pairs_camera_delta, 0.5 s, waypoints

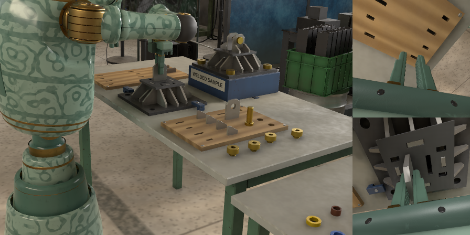R -65 -183 1731, -3 94 35, 54 31 -78, 8. L -276 -323 1961, -3 93 36, -66 25 -71, 18. Base. Camera 1376, 2 -94 -35

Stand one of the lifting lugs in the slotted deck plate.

R: position x=-1 y=+1 z=+1 rotation rx=-0.1 ry=+0.0 rz=+0.0 grip=+12 | L: position x=+0 y=+0 z=+0 | base forward=+0 left=+0 turn_left=+0.0
